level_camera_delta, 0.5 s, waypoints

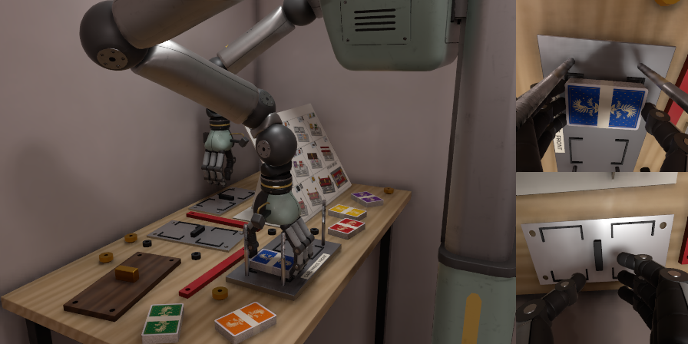R -113 374 1291, 0 100 0, -49 0 -87, 37, tips 0 -28 145, 23 26 147, 0 26 147, -23 26 147. L 30 409 826, 0 100 5, -87 -2 49, 85, tips 0 55 145, 23 -48 147, 0 -48 147, -23 -48 147. Base. Camera 1250, 0 27 96, 100 2 0

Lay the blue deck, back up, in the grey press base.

R500500500500500500501t500500500i500500500m500499499r500499499 L502506497496500500485t500491500i500504500m500504500r500505500 B500500500
